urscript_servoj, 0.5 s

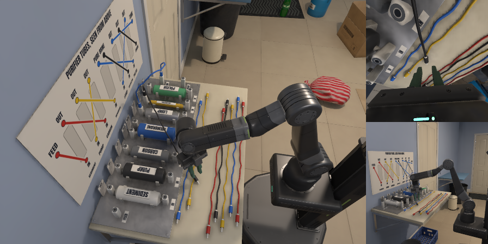R joints -18 35 69 17 85 60, 543 157 63, -23 24 -94, -71 -70 0, 25. Torso joints 325. Base. Camera 512 620 999, 11 -60 -79, -99 -17 0
servoj([-0.3066, 0.6097, 1.1974, 0.2988, 1.4912, 1.0549])
rq_move(198)
set_torso([0.325])
set_base([0.000, 0.000, 0.0000])

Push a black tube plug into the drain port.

servoj([-0.3072, 0.6151, 1.2032, 0.3047, 1.4822, 1.0531])
set_base([0.000, 0.000, 0.0003])
